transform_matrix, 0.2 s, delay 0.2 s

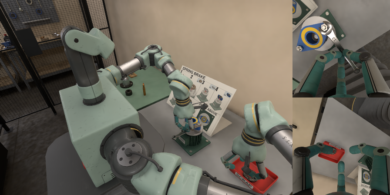R 388 -299 200, 0 0 -100, 3 100 0, 44, tips 0 -30 132, 26 15 133, -26 15 133. L 379 -28 177, 8 -10 -99, -9 -99 9, 1, tips 0 13 146, 4 -5 145, -6 -4 146. Base. Camera -18 -445 758, 36 74 -57, 86 -50 -10
right matrix: -1.000 0.030 0.001 0.388 0.030 1.000 0.003 -0.299 -0.001 0.003 -1.000 0.200; gripper: 0.044; thumb: 0.000 -0.030 0.132; index: 0.026 0.015 0.133; middle: -0.026 0.015 0.133
left matrix: 0.993 -0.093 0.077 0.379 -0.085 -0.992 -0.097 -0.028 0.086 0.090 -0.992 0.177; gripper: 0.001; thumb: 0.000 0.013 0.146; index: 0.004 -0.005 0.145; middle: -0.006 -0.004 0.146
base: 0.000 0.000 0.000

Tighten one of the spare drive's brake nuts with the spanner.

right matrix: -1.000 0.030 0.001 0.388 0.030 1.000 0.001 -0.298 -0.001 0.001 -1.000 0.200
left matrix: 0.906 -0.421 0.040 0.387 -0.414 -0.903 -0.110 -0.002 0.082 0.084 -0.993 0.177; gripper: 0.025; thumb: 0.000 -0.011 0.131; index: -0.021 0.012 0.121; middle: 0.022 0.012 0.120
